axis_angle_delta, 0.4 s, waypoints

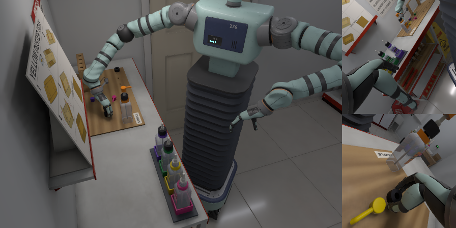R 386 -468 25, 0 0 -100, 41 91 0, 35, tips 13 13 105, 18 64 106, 4 59 105. L 337 210 182, 0 0 -100, -50 87 0, 81, tips 13 10 103, 18 -89 104, 3 -90 105. Base. Camera 1122 280 879, -68 -35 -65, -47 89 1

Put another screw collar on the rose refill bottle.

right position: 0.0 0.0 0.0; gripper: 2.9; thumb: 0.0 0.1 -0.1; index: 0.0 -1.0 0.0; middle: 0.0 -0.2 0.0
left position: 0.0 0.0 0.0
base: 0.0 0.0 0.0
